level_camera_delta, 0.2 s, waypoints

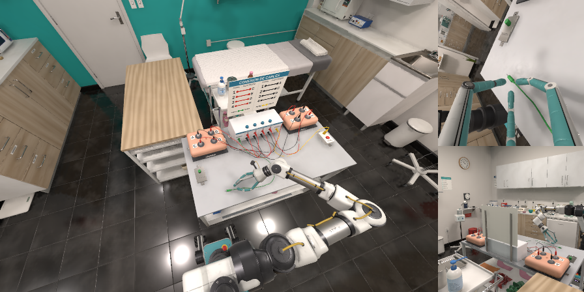R 110 919 298, -74 64 -17, 63 76 15, 26, tips 0 -20 200, 17 10 200, -17 10 200. Base. Camera 975, 0 84 55, 100 1 0

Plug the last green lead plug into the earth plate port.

R507511495500500500501i500500500m500501500 B500500500
